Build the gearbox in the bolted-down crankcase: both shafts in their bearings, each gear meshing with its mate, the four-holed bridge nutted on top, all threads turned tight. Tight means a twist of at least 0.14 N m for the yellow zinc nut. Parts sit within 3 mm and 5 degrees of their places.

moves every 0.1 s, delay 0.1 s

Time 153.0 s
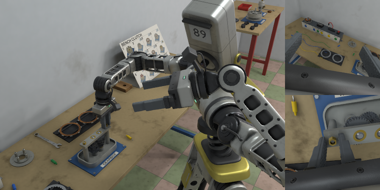C533 R458713514500600500469500405023e493662577 L497600402405529515519511598110e591628355

R500500500500446500500
R500500500500450500477
R500500500500469500500
hold
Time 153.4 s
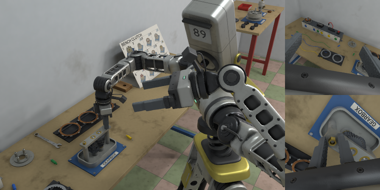C533 R458713514500600500532500405013e493661578 L497600402405529515519511598110e591628355

hold
R500500500500504500500
R500500500500522500500
R500500500500542500500
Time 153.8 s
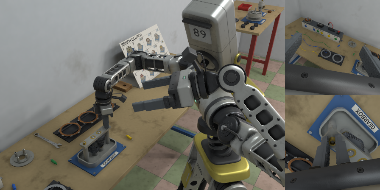C533 R458713514500600500522500403012e493661578 L497600402405529515519511598110e591628355

R500500500500552500500
R500500500500553500500
R500500500500553500500
R500500500500553500500
